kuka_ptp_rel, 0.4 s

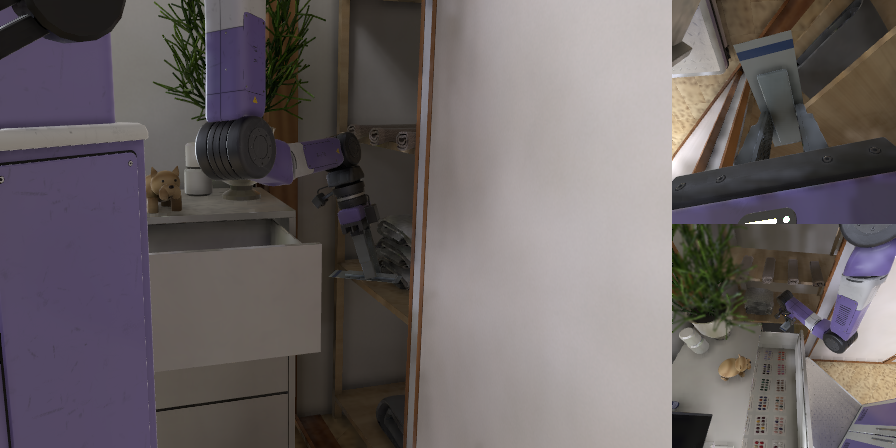R joints -17 -19 21 109 -10 -88 -103, 581 -139 123, 5 -30 -95, 99 17 0, 31. Torso joints 449. Camera -631 -639 494, 88 43 -20, 44 -90 2

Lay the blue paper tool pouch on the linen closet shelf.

PTP_REL {A1 -0.10, A2 -0.09, A3 0.14, A4 0.02, A5 0.08, A6 0.06, A7 -0.01}
GRIP(28.6)
SET_torso({t1 -37.1})
